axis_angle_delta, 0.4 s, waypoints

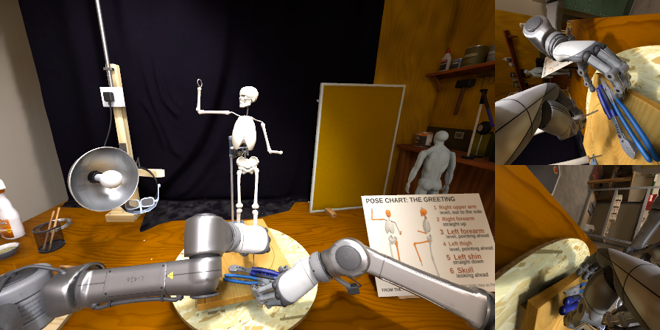R 598 -69 79, 72 43 -55, -63 74 -24, 75, tips 11 4 134, 22 96 135, 3 94 135, -11 99 132. L 649 -14 157, 75 5 -66, -8 100 -2, 0, tips 19 -50 132, 26 -57 136, 7 -49 132, -11 -49 130. Base. Head 0 15. Camera 147 -1 542, 96 0 -26, 0 -100 0

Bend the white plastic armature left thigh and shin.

right position: 0.4 -0.5 -1.7; rotation: -0.73 -0.37 -0.57 2.1; gripper: 7.2; thumb: 0.0 0.0 0.0; index: 0.2 -1.7 0.0; middle: 0.6 1.0 0.1; ring: 0.1 0.0 0.0
left position: -0.4 -0.1 0.0; rotation: -0.23 -0.01 -0.97 0.5; thumb: 0.5 -3.5 -2.2; index: -0.7 2.6 -1.4; middle: -0.2 0.5 -0.3; ring: 0.0 0.2 -0.1
base: 0.0 0.0 0.0
